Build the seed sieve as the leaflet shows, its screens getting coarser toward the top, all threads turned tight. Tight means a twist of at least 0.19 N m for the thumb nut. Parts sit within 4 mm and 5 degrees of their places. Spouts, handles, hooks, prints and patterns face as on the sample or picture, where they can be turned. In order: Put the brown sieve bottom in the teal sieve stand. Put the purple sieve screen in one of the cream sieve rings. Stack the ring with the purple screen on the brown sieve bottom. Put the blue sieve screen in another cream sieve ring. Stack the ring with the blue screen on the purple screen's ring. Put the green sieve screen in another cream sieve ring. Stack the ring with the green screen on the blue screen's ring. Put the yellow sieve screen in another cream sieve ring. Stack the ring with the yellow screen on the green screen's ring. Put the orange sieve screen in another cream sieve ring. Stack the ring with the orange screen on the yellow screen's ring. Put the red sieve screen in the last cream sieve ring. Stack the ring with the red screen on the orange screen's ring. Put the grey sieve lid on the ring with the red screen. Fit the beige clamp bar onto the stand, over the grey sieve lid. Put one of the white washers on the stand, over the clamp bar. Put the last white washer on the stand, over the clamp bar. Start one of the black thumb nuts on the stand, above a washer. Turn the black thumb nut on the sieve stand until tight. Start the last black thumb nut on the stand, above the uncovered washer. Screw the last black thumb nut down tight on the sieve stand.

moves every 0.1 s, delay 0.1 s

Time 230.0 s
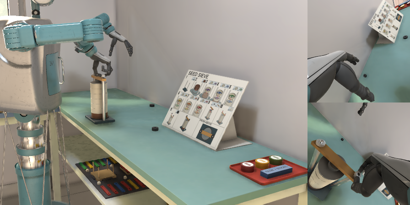C512 R437567710505600496588498548007t518531606i518561608m506544563e438506632 L453543779500600500400500502096t515512623i524394624m507394625e369513817

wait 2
R500503500t499501499i501494497e500506501
R500505500e501511499
R500506500e501513499
R500505499e501512498
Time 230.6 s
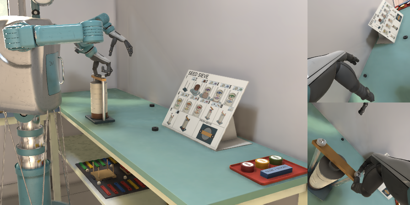C512 R437568710505600496588498548007t517531607i518561608m506544563e438509632 L453543779500600500400500502096t515512623i524394624m507394625e369513817

R500503500e500508500
R500501500
hold
hold
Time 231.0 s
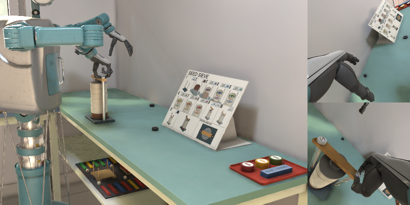C512 R437569710505600496588498548007t517531607i518561607m506544563e438512631 L453543779500600500400500502096t515512623i524394624m507394625e368513817

hold
Ri501497499e500503500
R500499500t500501500i500499500e500507500
Rt500499500i500501500e500509499
R500498500t500498500i500501500e500509499
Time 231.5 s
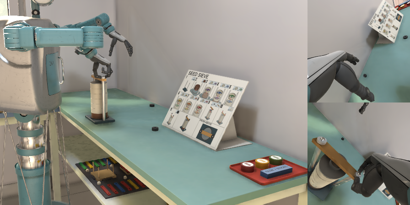C512 R437569710505600496588498548007t517531607i518561608m506544563e438513631 L453543779500600500400500502096t515512623i524394624m507394625e369513817

R500491500501500501500t500497500i500502499
R500482500502500503500t500497500i500502499
R501475499503500503500t500493501i499508500m500499503
R501475499503500503500t499493500i498509500m500500506
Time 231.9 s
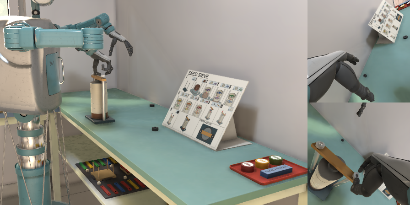C512 R437562710502600498588499548013t517526607i518565607m506544563e438514629 L453543779500600500400500502096t515512623i524394624m507394625e369513817

R500483500m500498507
Rm500499507
Rt500500499i500501500m500500505
Rm500501504
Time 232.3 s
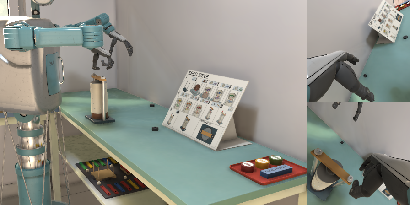C512 R437558710500600500588500548021t516521607i517572607m506543572e438512628 L453543779500600500400500502096t515512623i524394624m507394625e369513817

hold
hold
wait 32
R502495490500501501500 L507509504500498500500t500492501i500506501m500503500
R503490479 L514518509500495500500t500487501i500512501m500508500
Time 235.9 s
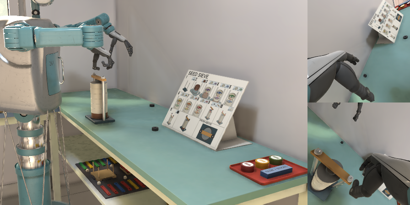C512 R437558710500600500588500548021t516521606i517572607m506544574e438512628 L453543779500600500400500502096t515512623i524394624m507394625e369513817

R506488466500503500500 L522529513500492500500t500483501i500516501m500512500
R507489457500504500500e499493458 L528536517500489500500t500485500i500513500m500512500
R507490450500505500500e495492452 L531542519500486500500t500487500i500513500m500512500
R507491447500506501500 L532544519500484500500t500494500i500506500m500512500
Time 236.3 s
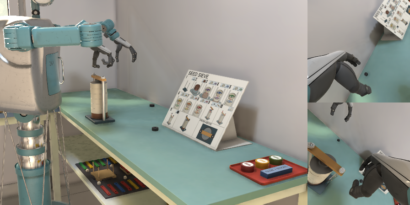C512 R440553695500600500590500544021t516521606i517572607m506544574e438509610 L463556786499600500401499489070t515494624i524411625m507407625e375513816

R508491446500507500500 L532545519500482499500t500496500i500506500m500510500
R508493446499507500500 L532545519500481499500t500495500i500502500m500501500
R508493446499507500500 L532545519501481499500t500498500i500502500m500501500
R508494446500507501500 L531546519501481499500t500498500i500501500m500502500
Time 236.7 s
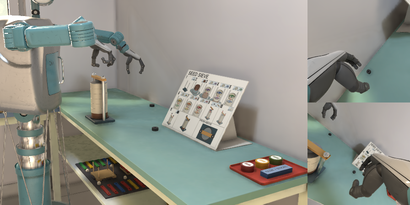C512 R443550672500600501594500535021t516521606i517572607m506544574e431509588 L476575794499600499407499464055t515487624i524418625m507416625e389513813

R508494445500507501500e468499448 L530547518500481499500t500494500i500504500m500506500
R507495445499507500500e464498452 L529547518500482499500t500500501i500501500m500501500e540512481
R507495446499508500500e461500455 L528546518501483499500t500502500m500501500e540515477
R507496446500508500500e457502459 L527544518501484499500t500504500e538520474
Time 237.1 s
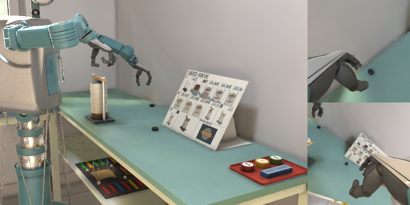C512 R446547649500600501597500525021t516521606i517572607m506544574e416509567 L489594801500600500419499441050t515484624i524420625m506419625e406519805

R507496445500507500500 L523540516500487500500i500499500e531523474
R506496445499507500500 L518534513500490500500e526522475
R505495445499508500500 L513526509500493499500e519517479
R504495445500508500500 L509518506501496499500e513513485
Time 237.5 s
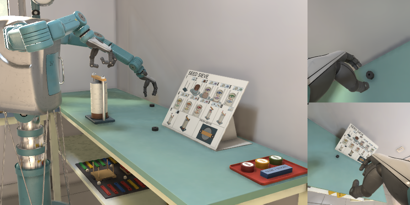C512 R448546626500600501599500515021t516521606i517572607m506544574e396510553 L497610807499600500430499428053t515487624i524419625m506419625e417527795

R503494445500507500500 L505510503
R502493445500506500500
R501492446499506500500
R500493447499505500500
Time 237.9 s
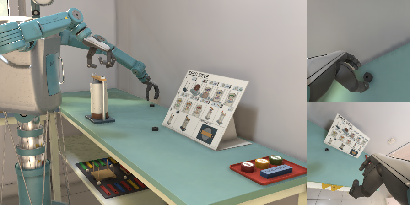C512 R449543603500600501600500505021t516521606i517572607m506544574e376511547 L499614808500600500432500427053t515488624i524419625m506419625e418529793

R500495451500504500500
R499497458500504500500
R499502468
R500506478
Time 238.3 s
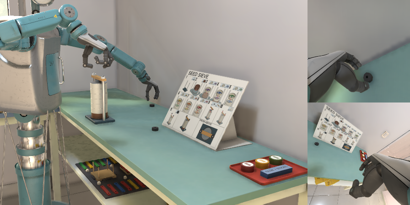C512 R449541586500600501600500499021t516521606i517572607m506544574e366511546 L499614808500600500432500427053t515488624i524419625m506419625e418529793

R500505488
R500502496
hold
hold
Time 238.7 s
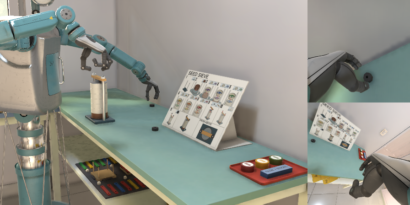C512 R449543579500600501600500499021t516521606i517572607m506544574e362511545 L499614808500600500432500427053t515488624i524419625m506419625e418529793

L500508501499499500500t500494500i500506500m500505500
L500517502t500488500i500511500m500511500
L500521501t500488500i500512500m500512500
L500518500t500489500i500511500m500511500
